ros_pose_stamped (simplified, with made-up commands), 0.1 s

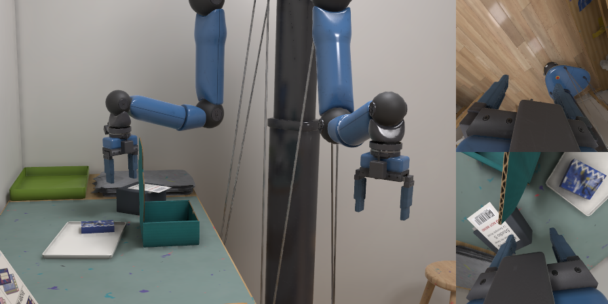R 358 -316 123, -4 0 -100, 99 -16 -4, 71. L 363 507 167, 0 0 -100, 0 -100 0, 94. Base. Camera 1618 1006 527, -79 -58 -18, -59 80 2
right_pose: {position: {x: 0.3580, y: -0.3160, z: 0.1232}, orientation: {x: -0.760, y: -0.649, z: 0.016, w: 0.011}}
right_gripper: {position: 0.0713}
left_pose: {position: {x: 0.3626, y: 0.5073, z: 0.1674}, orientation: {x: -1.000, y: 0.000, z: 0.000, w: 0.000}}
left_gripper: {position: 0.0940}
base: {forward: 0.0000, left: 0.0000, turn_left: 0.000}

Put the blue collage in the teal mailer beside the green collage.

right_pose: {position: {x: 0.3998, y: -0.3119, z: 0.1122}, orientation: {x: -0.661, y: -0.749, z: 0.006, w: 0.041}}
left_pose: {position: {x: 0.3628, y: 0.5076, z: 0.1671}, orientation: {x: -1.000, y: 0.000, z: 0.000, w: 0.000}}
base: {forward: -0.0002, left: 0.0000, turn_left: 0.000}
